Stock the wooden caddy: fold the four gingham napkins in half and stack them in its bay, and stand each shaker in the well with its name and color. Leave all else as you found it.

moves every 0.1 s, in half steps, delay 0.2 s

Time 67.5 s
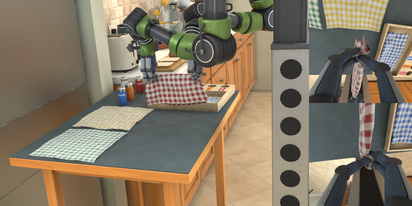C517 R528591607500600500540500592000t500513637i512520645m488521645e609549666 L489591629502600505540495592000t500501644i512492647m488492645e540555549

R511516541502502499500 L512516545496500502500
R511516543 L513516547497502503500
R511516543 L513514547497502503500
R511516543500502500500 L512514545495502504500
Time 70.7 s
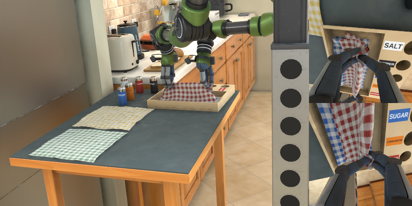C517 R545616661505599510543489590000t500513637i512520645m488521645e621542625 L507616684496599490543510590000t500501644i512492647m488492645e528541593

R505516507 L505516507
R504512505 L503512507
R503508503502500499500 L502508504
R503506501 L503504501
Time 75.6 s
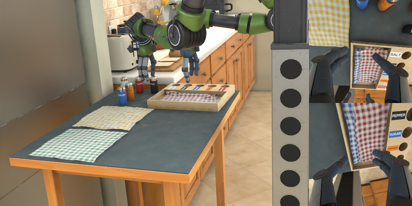C517 R524598652504600509541490591058t500462646i512537647m488537646e612549642 L481598670500600500541500591057t500538645i512463647m488464646e520546581

R398494447493500505500 L401494450500498500500
R399498451493500505500 L401498450
R399500456494498502500 L400500453
R398502458494498502500 L399504456
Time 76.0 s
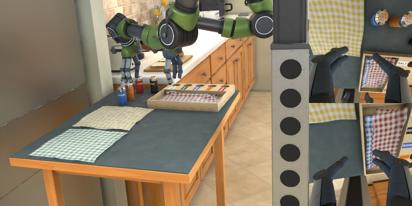C517 R506597643502600505541494591058t500462646i512537647m488537646e597553648 L464597662500600500541499591057t500538645i512463647m488464646e513544580

R397504461 L396504459498498501500
R398506463495498504500 L397506461
R402506467495498504500 L400506464
R411506474495498504500 L409506469501498502500
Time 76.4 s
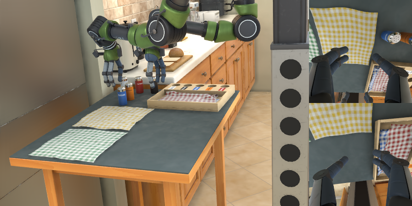C517 R491598637502600503540497592058t500462646i512537647m488537646e585555650 L449598656500600500540500592057t500538645i512463647m488464646e507541581

R422506480496498502500 L420506475
R436508488 L434506482501496502500
R450508490498498501500 L447506487
R465506495499498503500 L464506491
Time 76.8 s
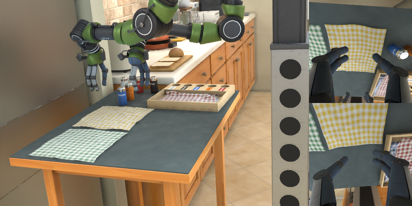C517 R476600633501600501539499592058t500462646i512537647m488537646e570554650 L433600651500600500539500592057t500538645i512463647m488464646e496535582

R479504496 L478504494
R488502498501498502500
R497500499
hold
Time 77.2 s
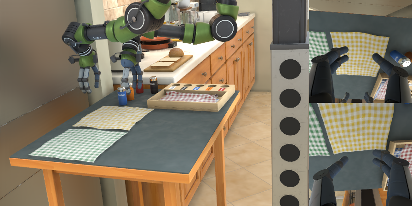C517 R469601632500600500538500593058t500462646i512537647m488537646e562553650 L427601649500600500538500592057t500538645i512463647m488464646e490530584

hold
L502498499
hold
R503500501
hold
R503498501
hold
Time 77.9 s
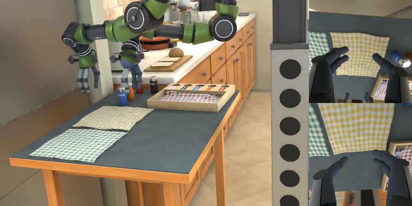C517 R469601633500600500538500593058t500462646i512537647m488537646e562553650 L426601649500600500538500592057t500538645i512463647m488464646e490530584

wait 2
R502500499
R502508499e496508500 L502508499e494504502
R502524499e496524500 L502522499e494520502
R502542499e496540500 L502542499e494536502
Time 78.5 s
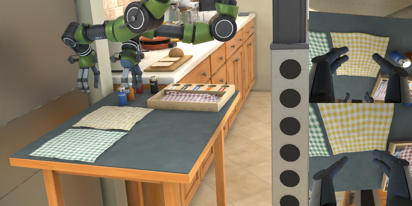C517 R469601633500600500538500593058t500462646i512537647m488537646e562553650 L426601649500600500538500592057t500538645i512463647m488464646e490530584

R502558499e496550502 L502556499e494544502
R502562499e496552502 L502562499e493546503
R502560499e496552502 L502558499e494548502
R502554499e496552502 L502554499e496548502
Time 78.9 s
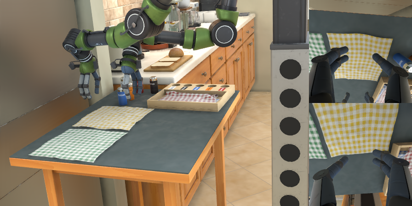C517 R469608633500600500538500593058t500462646i512537647m488537646e562558650 L426609649500600500538500592057t500538645i512463647m488464646e490535584

R502550499e496552500 L504550498e496550502
R502544499e496552500 L503544497e498550501
R502530499e496546500 L503530497e500546500
hold
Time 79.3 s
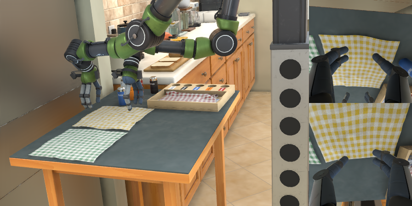C517 R469619633500600500538500593058t500462646i512537647m488537646e562569650 L426619649500600500538500592057t500538645i512463647m488464646e489546584

L502502499
hold
hold
hold
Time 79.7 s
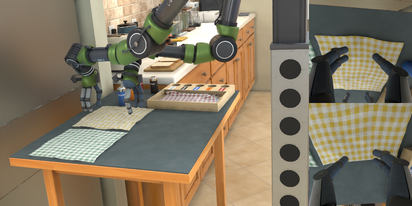C517 R469621633500600500538500593058t500462646i512537647m488537646e562573650 L426621649500600500538500592057t500538645i512463647m488464646e490550584

R502506499
R502512499
R502520499500502500500
R502524499
R503526501500504500500
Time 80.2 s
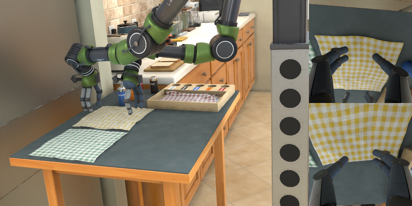C517 R469622633500600500538500593058t500462646i512537647m488537646e562573650 L426621649500600500538500592057t500538645i512463647m488464646e490549584

R503526501
R503522501
R502518499
R502510499
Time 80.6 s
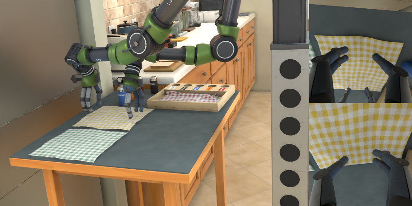C517 R469627633500600500539500592058t500462646i512537647m488537646e563573650 L426621649500600500538500592057t500538645i512463647m488464646e490549584

R502506499
hold
hold
hold
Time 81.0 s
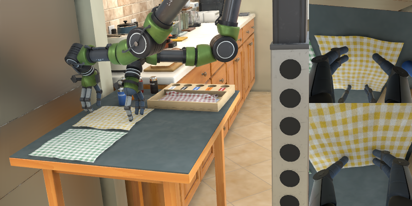C517 R469629633500600500539500592058t500462646i512537647m488537646e563573650 L426621649500600500538500592057t500538645i512463647m488464646e490549584

R502500499t500504500i500496500m500496500
R502502499t500505500i500495500m500495500
hold
Rt500505500i500495500m500495500
Rt500506500i500495500m500495500
Ri500494500m500495500
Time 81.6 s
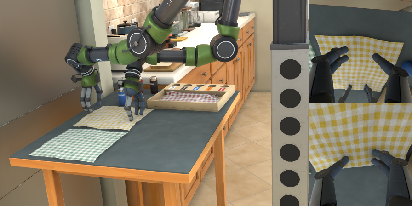C517 R469629633500600500539500592051t500465646i512534647m488533647e563573650 L426621649500600500538500592057t500538645i512463647m488464646e490549584

Rt500506500m500495500
R502500499t500506500i500494500m500495500
Rt500506499m500495500
Rt500507499i500494499m500495500
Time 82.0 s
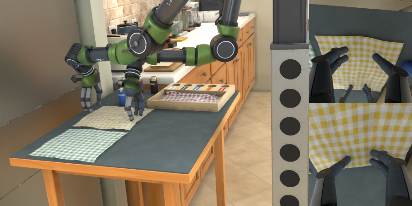C517 R469628633500600500539500592042t500470646i512530647m488527647e563573650 L426621649500600500538500592057t500538645i512463647m488464646e490549584

Rt500506499i500494499m500495500
Rt500505500i500494500m500495500
Rt500505500i500495500m500495500
Rt500504500i500496500m500495500
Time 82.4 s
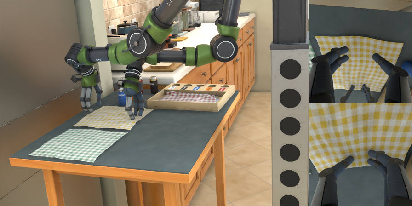C517 R469629633500600500539500592030t500476645i512524646m488523647e563573650 L426621649500600500538500592057t500538645i512463647m488464646e490549584

Rt500505500i500495500m500494500
Rt500505500i500495500
Ri500495500m500493499
Rt500505500i500495500m500493499
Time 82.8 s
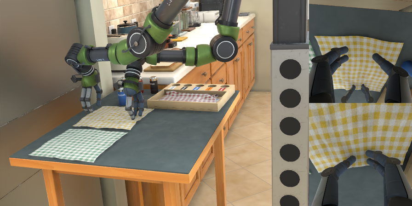C517 R469628633500600500539500592022t500481645i512519647m488521647e563573650 L426621649500600500538500592057t500538645i512463647m488464646e490549584

Rt500505500i500495500m500493499
Ri500495500m500494500
Rt500505500i500495500m500494500
Rt500505500i500495500m500494500
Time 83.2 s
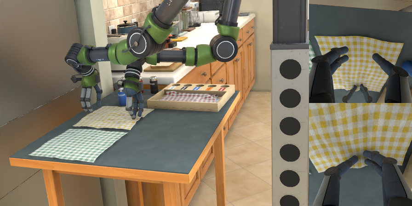C517 R469629633500600500539500592010t500487645i512513647m488515647e563573650 L426621649500600500538500592057t500538645i512463647m488464646e490549584

Rt500505500i500495500m500493499
Rt500505500i500495500m500493499
Rt500505500i500495500m500493499
Rt500505500i500495500m500494499
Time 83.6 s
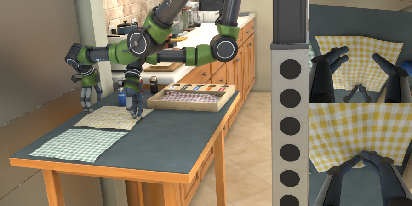C517 R469628633500600500539500592000t500493645i512508647m488511647e563573650 L426621649500600500538500592057t500538645i512463647m488464646e490549584

Rt500505500i500495500m500498499
Rt500502499i500498499m500497499
Rt500515492i500488494m500487495
Rt500526483i500478488m500478489
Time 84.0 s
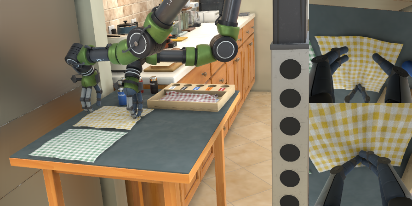C517 R469628633500600500539500592000t500496646i512505648m488509647e563573650 L426621649500600500538500592057t500538645i512463647m488464646e490549584

Rt500531477i500473484m500474485
Rt500528479
Rm500478487
Rt500521484i500482488m500481489
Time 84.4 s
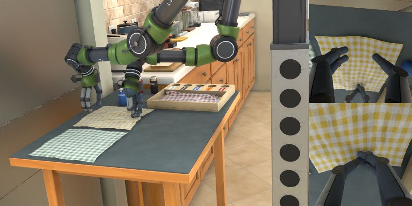C517 R469629633500600500539500592000t500505641i512497643m488500643e563573650 L426621649500600500538500592057t500538645i512463647m488464646e490549584

Rt500517487i500486491m500485492
hold
R502496499t500513490i500490494m500489494
R501492497504500498500t500492501i500510502m500508501
R500488496t500466507i500535506m500529505
R500486496504500498500t500454507i500542505m500536505
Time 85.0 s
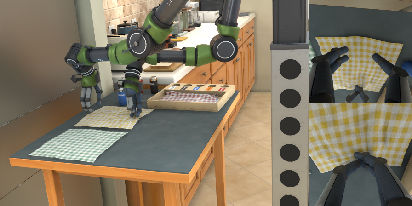C517 R469628633500600501539499592000t500507639i512494642m488498642e563573650 L426621649500600500538500592057t500538645i512463647m488464646e490549584

R501488497i500539507
R502490499t500466504i500532504m500530503
R502494499
Rm500508500
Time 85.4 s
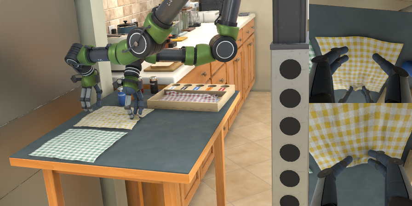C517 R469627632501600502539498592050t500464646i512532647m488531647e562573649 L426621649500600500538500592057t500538645i512463647m488464646e490549584

Rt500499500
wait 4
R502500499
R502502499
R502504499
R502506499
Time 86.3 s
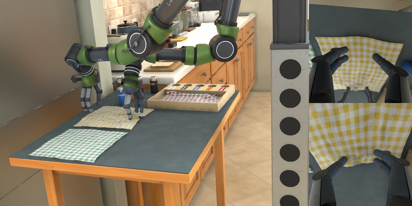C517 R469626632501600502539498592061t500460645i512539647m488539647e562573649 L426621649500600500538500592057t500538645i512463647m488464646e490549584

R502508499
R502508499
R502506499
R502504499
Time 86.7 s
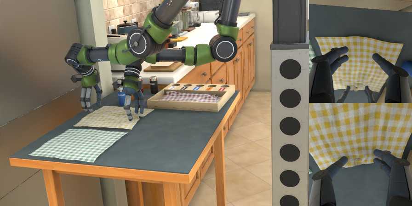C517 R469628632501600502539498592061t500460645i512539647m488539647e562573649 L426621649500600500538500592057t500538645i512463647m488464646e490549584

R502504499
hold
hold
R502502499t500503500i500497500m500497500
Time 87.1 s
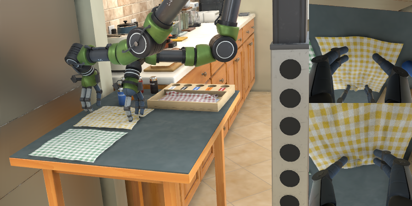C517 R469628632501600502539498592061t500460645i512539647m488539647e562573649 L426621649500600500538500592057t500538645i512463647m488464646e490549584

Rt500512500i500488500m500488500
R502504499t500505500i500496500m500496500
R503504501t500515497i500490498m500490498
Rt500529491i500480494m500480494
Rt500537485i500472491m500472491
